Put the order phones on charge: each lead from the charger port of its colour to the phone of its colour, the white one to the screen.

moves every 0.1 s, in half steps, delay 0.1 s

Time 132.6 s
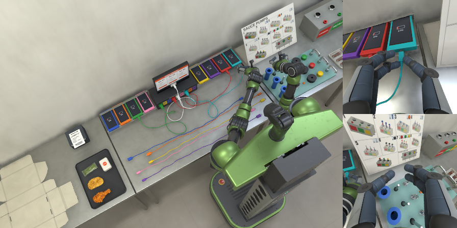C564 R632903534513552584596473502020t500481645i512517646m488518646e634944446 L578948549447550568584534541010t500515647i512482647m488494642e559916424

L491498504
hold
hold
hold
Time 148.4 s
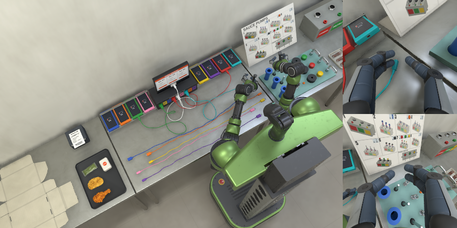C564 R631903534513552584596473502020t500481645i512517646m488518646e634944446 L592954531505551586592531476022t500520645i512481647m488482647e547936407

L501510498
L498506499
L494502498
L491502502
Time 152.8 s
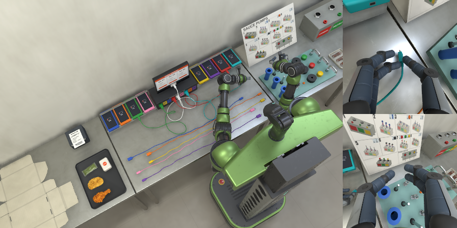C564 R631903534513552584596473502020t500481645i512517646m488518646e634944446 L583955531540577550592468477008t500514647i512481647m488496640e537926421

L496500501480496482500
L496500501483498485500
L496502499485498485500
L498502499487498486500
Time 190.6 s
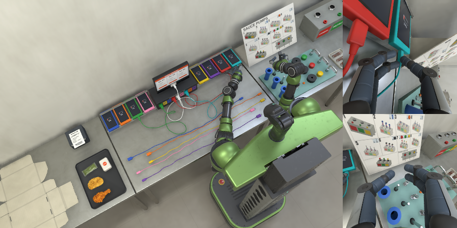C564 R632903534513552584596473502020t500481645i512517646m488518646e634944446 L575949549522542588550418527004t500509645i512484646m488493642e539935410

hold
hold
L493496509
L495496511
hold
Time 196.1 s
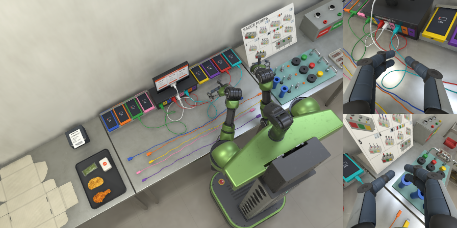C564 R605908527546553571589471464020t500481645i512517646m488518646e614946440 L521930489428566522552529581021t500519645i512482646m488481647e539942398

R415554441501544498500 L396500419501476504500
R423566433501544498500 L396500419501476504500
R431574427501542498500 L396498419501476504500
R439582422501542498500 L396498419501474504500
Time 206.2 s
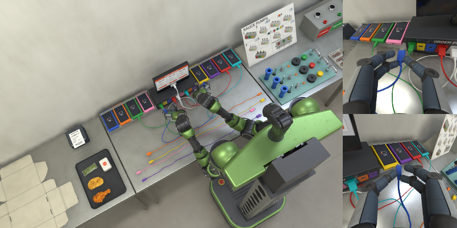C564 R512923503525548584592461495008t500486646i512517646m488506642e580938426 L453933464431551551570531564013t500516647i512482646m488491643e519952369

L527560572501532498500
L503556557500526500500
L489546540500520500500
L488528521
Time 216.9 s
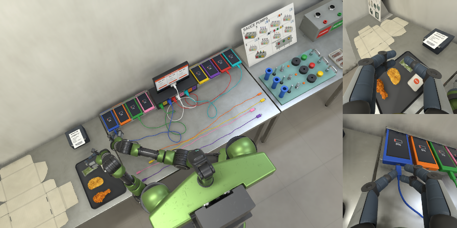C564 R364947435476550583582465545008t500486646i512517646m488506642e476918377 L342903376415552503521528594017t500517645i512484646m488484647e419944333

hold
R504498501
R506498493
R508498488
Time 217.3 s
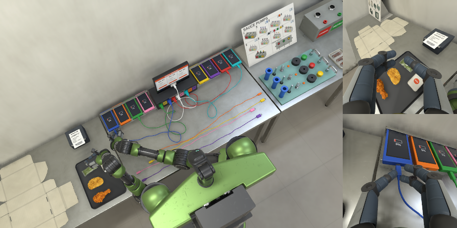C564 R364947435476550583582465545008t500486646i512517646m488506642e476918377 L342903376415552503521528594017t500517645i512484646m488484647e419944333

R509498484
R508498486
hold
hold
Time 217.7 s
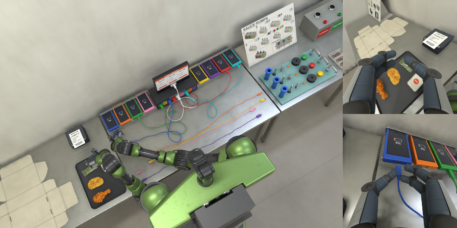C564 R365947434476550583582464545009t500486646i512517646m488506642e477920376 L342903376415552503521528594017t500517645i512484646m488484647e418944333

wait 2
R502496499
hold
R503494497
hold
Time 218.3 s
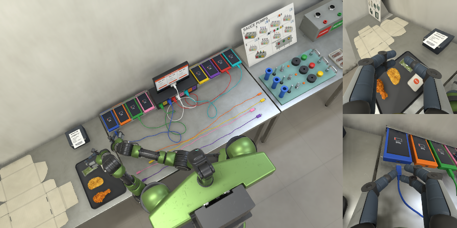C564 R365947433476550583582464545009t500486646i512517646m488506642e478920375 L342903376415552503521528594017t500517645i512484646m488484647e419944333

hold
hold
R500498506
R497500512
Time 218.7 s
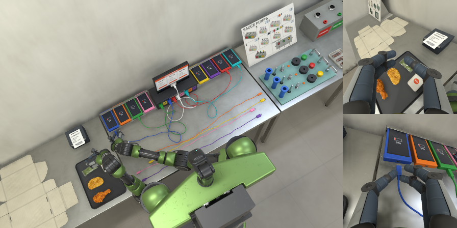C564 R365947433476550583582464545009t500486646i512517646m488506642e478920375 L342903376415552503521528594017t500517645i512484646m488484647e419944333

R496500513500498500500
R497500510
R498498506
R499496504
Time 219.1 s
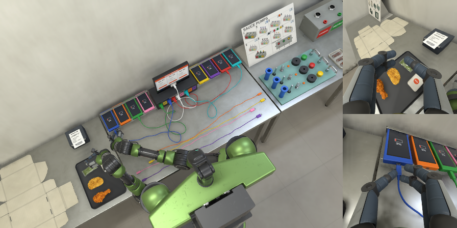C564 R364947435476550583582464545009t500486646i512517646m488506642e477918376 L342903376415552503521528594017t500517645i512484646m488484647e419944333

R500498506
R504498507
R503498511
R503498513
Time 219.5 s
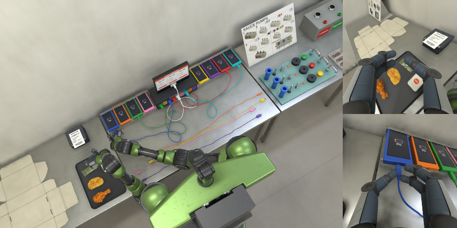C564 R364947435476550583582464545009t500486646i512517646m488506642e476918377 L342903376415552503521528594017t500517645i512484646m488484647e419944333

hold
hold
hold
R498498514
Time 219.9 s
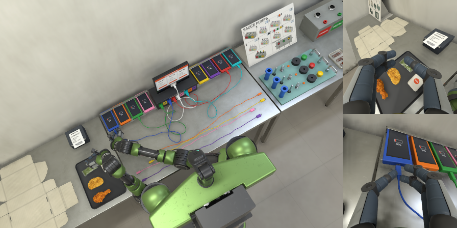C564 R364947436475550583581464546009t500486646i512517646m488506642e477918377 L342903376415552503521528594017t500517645i512484646m488484647e419944333

R495498517
R495498519
R496498522
R497500518
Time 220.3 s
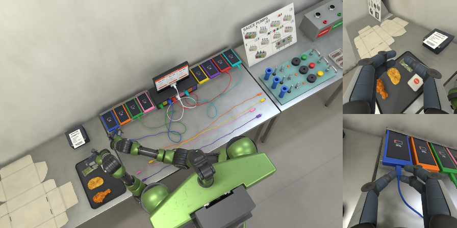C564 R364947437475550583582464546009t500486647i512517646m488506642e476917377 L342903376415552503521528594017t500517645i512484646m488484647e419944333

hold
hold
R500500506t500511496m500479487 Lt500502500i500498500m500498500
R502498501t500504499m500493496
R502498499t500499500i500501500m500501500
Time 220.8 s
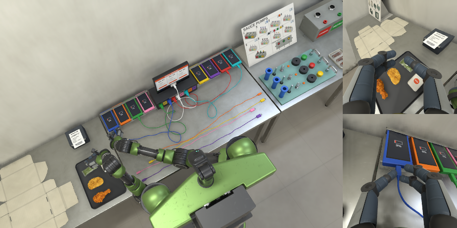C564 R364947437476550583582464546009t500485647i512517646m488506642e476916378 L342903376415552503521528594018t500518645i512483646m488483647e419944333

R504496499t500498500i500503500m500502500
R511478491t500496500i500504500m500503500
R519458483502502501500i500501500
R547440480502506501500i500498500m500501500
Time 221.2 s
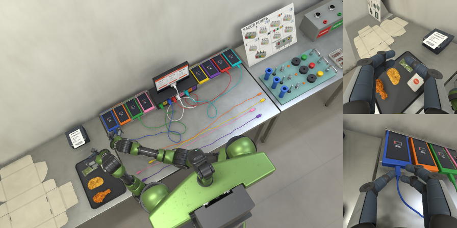C564 R364945436476550583582464545015t500482647i512520646m488508642e476918377 L342903376415552503521528594020t500519645i512482646m488482647e418944333

R577434486500512500500t500497499m500502502
R602438498500518500500t500498499m500505503
R613444505500522500500t500499499m500507504
R621458513500524500500m500506503
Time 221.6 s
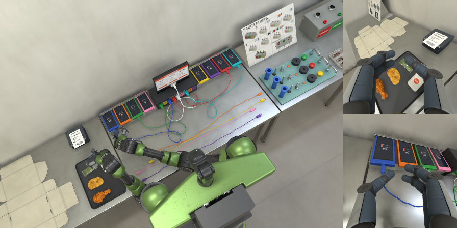C564 R377935434481550585585465540018t500480646i512518646m488512644e482925375 L342903376415552503521528594021t500519645i512482646m488482647e418944333

R625472521500526500500t500501500m500505502
R627486528502528501500
R626494531502528501500
R626498533502528501500
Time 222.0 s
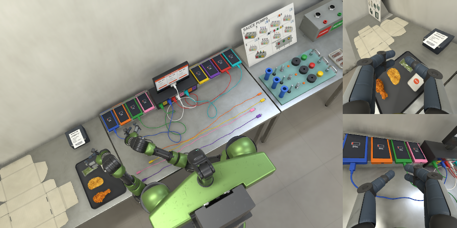C564 R399930437494550587590465527020t500480646i512518646m488517646e492934374 L342903376415552503521528594021t500519645i512482646m488482647e419944333

R627498536500528500500 L506498500
R627498536500528500500 L527496508500494500500
R627500536500526500500 L556492516500488500500
R626500533500526500500 L587490529500482500500
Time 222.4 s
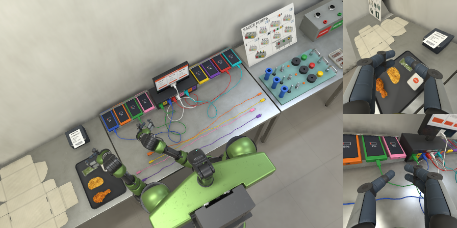C564 R421930443507550586593465512020t500481646i512518646m488517646e503941374 L344903377415552502519528594021t500519645i512482646m488482647e419945333

R626500533500526500500 L611488535500478500500
R626498533502528501500 L624488539500474500500
R625498535502528501500 L626488538500472500500
R625498535500528500500 L626488540500472500500
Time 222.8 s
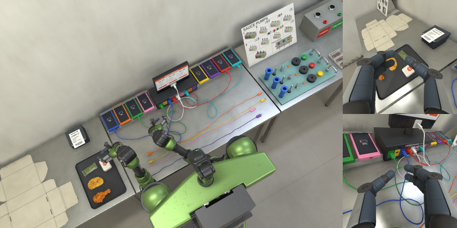C564 R444930449520550584594466497020t500481646i512518646m488517646e513945374 L363901383415552490506528596021t500519645i512482646m488482647e428945340

R624498533500526500500 L626490540500472500500
R624500533500526500500 L626502540500472500500
R624500533500526500500 L622516539500474500500
R626498533500526500500 L614540536499474502500
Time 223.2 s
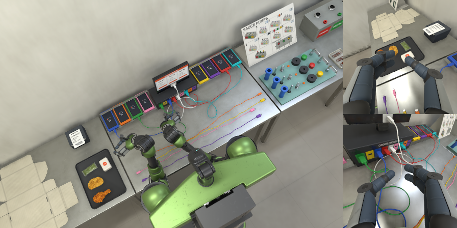C564 R466930455533550580593466482020t500481646i512518646m488517646e522949374 L385901390418552476490528596021t500519645i512482646m488482647e440944349

R624498533502526501500 L602560535499476502500
R624498533502526501500 L588584533500480500500
R623498535500526500500 L575598529500484500500
R623498535500526500500 L563608526500486500500
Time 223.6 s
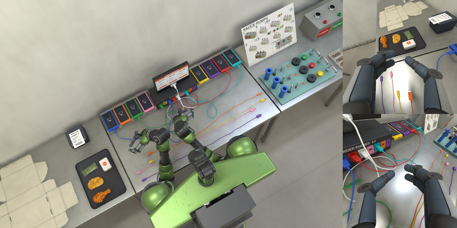C564 R488930461545550574589467468020t500481646i512518646m488517646e531951373 L403912396422552465476528593021t500519645i512482646m488482647e450945347

R622500532500526500500 L557612525500486500500
R622498532502526501500 L556614524501486498500
R622498532500526500500 L556614524501486498500
R623498535500526500500 L557612525501482498500
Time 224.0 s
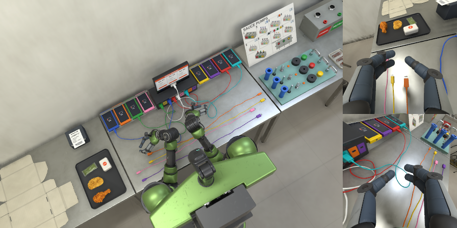C564 R511930467556550566583467455020t500481646i512518646m488517646e537952372 L414932400425551458468528591021t500519645i512482646m488482647e453948339

R623498535500526500500 L555606526500480500500
R623500535502526501500 L545588523502478501500
R624500533502526501500 L534566518502482499500
R622500532500526500500 L520536510502488499500
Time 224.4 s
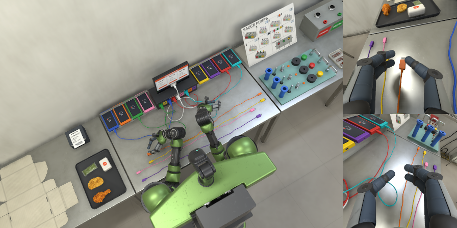C564 R533930474565551556575468442020t500481646i512518646m488517646e540952373 L423950405431551449457528586021t500519645i512482646m488482647e455948339

R622498532500526500500 L510514503
R622496532500526500500
R624496533501526498500
R623498535501526498500
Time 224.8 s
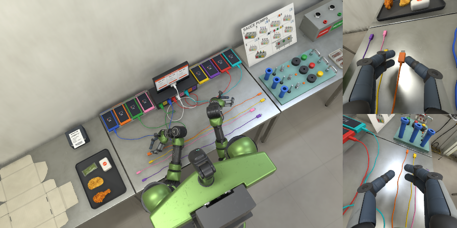C564 R555930479573551545565468431020t500481646i512518646m488517646e543952377 L425953406433552447454527584021t500519645i512482646m488482647e456948340

R623502535502524501500
R618512538502524501500
R615524543502524501500
R605544546500524500500
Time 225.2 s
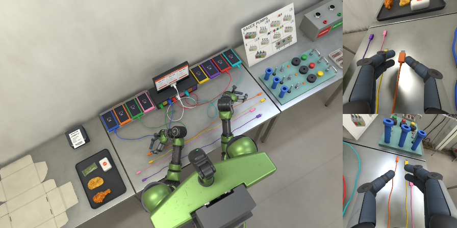C564 R577932486579551533554468422020t500481646i512518646m488517646e546950384 L425953406433552447454527585021t500519645i512482646m488482647e456948340

R596560550500524500500
R584574549500524500500
R574580546502526501500
R559574535502524501500
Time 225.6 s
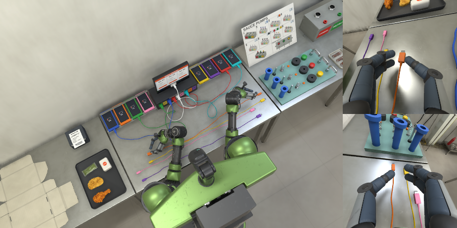C564 R594943495583551521541468415020t500481646i512518646m488517646e550948390 L425953406433552447454527585021t500519645i512482646m488482647e456948340

R541560524502518501500
R520536512500510500500
R507514504
hold
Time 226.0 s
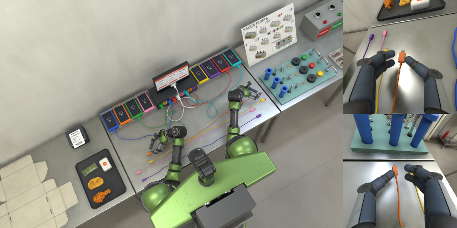C564 R602953499585552512532468411020t500481646i512518646m488517646e552947395 L425953406433552447454528585021t500519645i512482646m488482647e456948340

hold
R499498498
hold
R497500497 L499500498
L497500497
hold
R497498497
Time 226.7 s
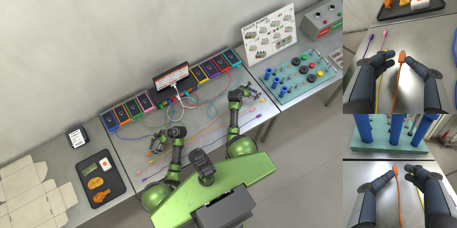C564 R601953499585552512532468411020t500481646i512518646m488517646e552947395 L425953406433552447454528585021t500519645i512482646m488482647e456948340

L499500498
hold
hold
R512508503 L494512492
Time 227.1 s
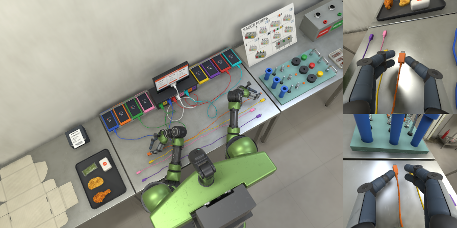C564 R601953499585552512532468411020t500481646i512518646m488517646e551947395 L425953406433552447454528585021t500519645i512482646m488482647e456948340

R521518508502498501500 L489524487
R521526508 L489530487
R512526503 L494528492
R502518499500498500500 L497520495
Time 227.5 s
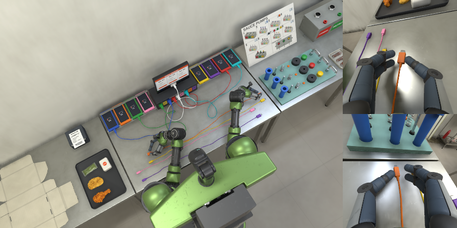C564 R604957500585552513532469411020t500481646i512518646m488517646e552947395 L423957404433552447454528585021t500519645i512482646m488482647e455949338

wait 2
L501502498
hold
Lt500502501m500508500
Lt500500501m500526487
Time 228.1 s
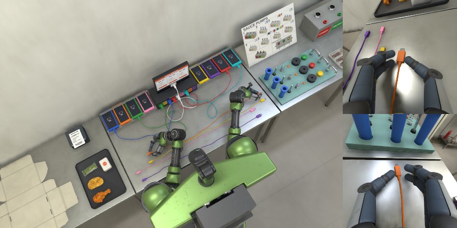C564 R604958500585551514533469411019t500481645i512518646m488517646e552947394 L423959404433552447454527585020t500519645i512482646m488482647e455949337

Lt500481496
Rt500499500 Lm500526485
Lt500482495m500526482
Lt500485495m500527482
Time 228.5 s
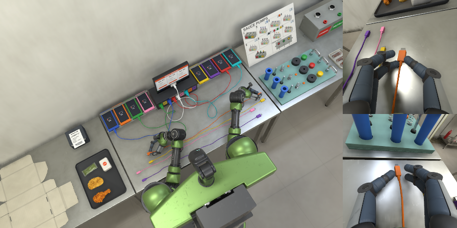C564 R604958500585551514533469411019t500481645i512518646m488517646e552947394 L423959404433552447454527585013t500516646i512482646m488491644e455949337

hold
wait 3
Rm500480493
Rt500513499m500474487
Rt500520495
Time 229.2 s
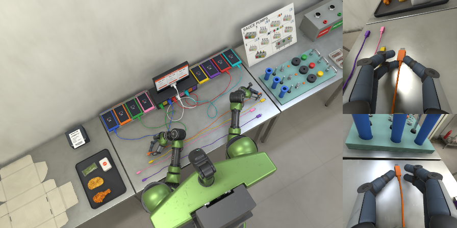C564 R604958500585551514533469411015t500481645i512518646m488510644e552947394 L423959404433552447454527585012t500516646i512482646m488491644e455949337

Rm500484488
Rm500476483
Rt500513495m500474482
hold
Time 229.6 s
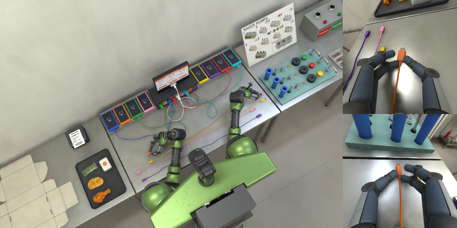C564 R604958500585552513533469411008t500487646i512518646m488507642e552947394 L423959404433552447454527585012t500516646i512482646m488491644e455949337

hold
hold
R496476499 L500478500500502500500
R491452504500498500500 L500452508500504500500
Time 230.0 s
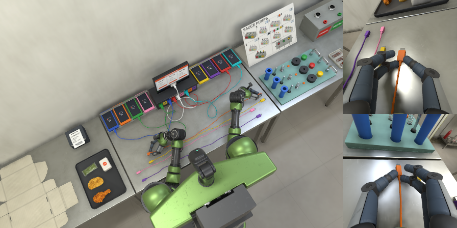C564 R604958500585552513533469411008t500487646i512518646m488507642e552947394 L423959404433552447454527585012t500516646i512482646m488491644e455949337

R472424517501492498500 L499424533500512500500
R451414532501484498500 L498412558498520499500
R431414547501476498500 L496416582498530499500
R422424557499470498500 L492424593498538499500
